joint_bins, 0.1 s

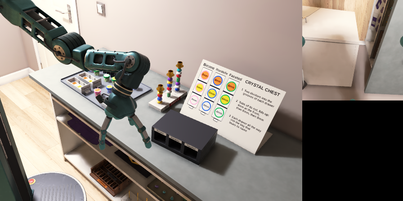R joints 42 60 41 -34 -112 -61, 473 -436 1122, 14 -14 -98, 97 21 11, 148, tips 0 -84 153, 73 42 153, -73 42 153. Torso joints 845. Base. Camera 394 -1097 1728, 19 80 -57, 98 -20 3

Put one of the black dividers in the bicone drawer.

128 128 129 128 128 127 255 128 128 128 128 128 128 128 128 128 128 145 128 128
